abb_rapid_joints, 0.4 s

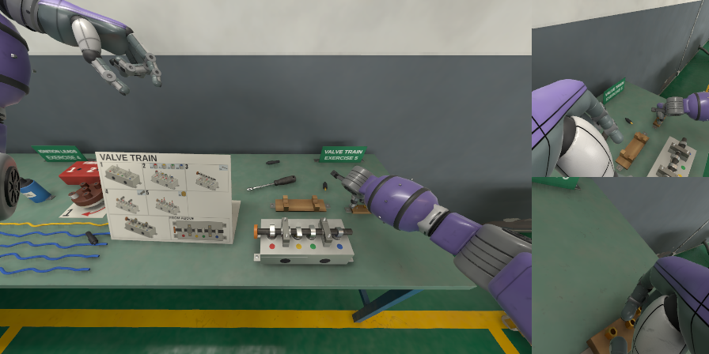R joints 63 41 -64 73 22 -80 96, 555 -358 31, 2 -4 -100, 49 -87 4, 10, tips 17 29 107, 18 65 108, 6 43 74, -10 40 66. L joints 90 41 -20 73 102 -111 13, 461 224 488, -40 -49 -77, -77 64 0, 25, tips 15 -19 125, 15 -75 125, 6 -43 74, -10 -40 66. Torso joints 514. Base. Head 0 42. Camera 116 0 576, 74 0 -67, 0 -100 0
T_ROB_R: MoveAbsJ [62.9,40.5,-64.4,72.6,22.1,-80.4,95.8], vmax, fine, tool0;
T_ROB_R: g_MoveTo 10.0;
T_ROB_R: Set_thumb [17.1,29.1,106.7];
T_ROB_R: Set_index [17.6,64.9,107.6];
T_ROB_R: Set_middle [6.5,43.4,74.4];
T_ROB_R: Set_ring [-10.1,40.3,65.8];
T_ROB_L: MoveAbsJ [90.3,40.7,-19.9,72.7,102.4,-110.6,12.9], vmax, fine, tool0;
T_ROB_L: g_MoveTo 25.0;
T_ROB_L: Set_thumb [14.9,-19.0,124.9];
T_ROB_L: Set_index [14.7,-74.7,125.5];
T_ROB_L: Set_middle [6.4,-43.3,74.4];
T_ROB_L: Set_ring [-9.9,-40.2,65.8];
Set_torso [513.7];
Set_base [0.0,0.0,0.0];
Set_head [-0.1,42.3];

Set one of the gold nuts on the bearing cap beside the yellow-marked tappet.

T_ROB_R: MoveAbsJ [63.1,35.7,-63.3,64.3,20.8,-81.9,100.4], vmax, fine, tool0;
T_ROB_R: g_MoveTo 10.1;
T_ROB_R: Set_thumb [17.1,28.7,106.4];
T_ROB_R: Set_index [17.7,65.0,108.1];
T_ROB_R: Set_middle [6.5,43.1,74.3];
T_ROB_R: Set_ring [-10.1,40.3,65.6];
T_ROB_L: MoveAbsJ [90.3,40.7,-19.9,72.7,102.4,-110.5,13.0], vmax, fine, tool0;
T_ROB_L: g_MoveTo 24.9;
T_ROB_L: Set_thumb [15.0,-19.0,124.9];
T_ROB_L: Set_index [14.6,-74.5,125.4];
T_ROB_L: Set_middle [6.3,-43.4,74.6];
Set_base [0.1,0.1,0.0];
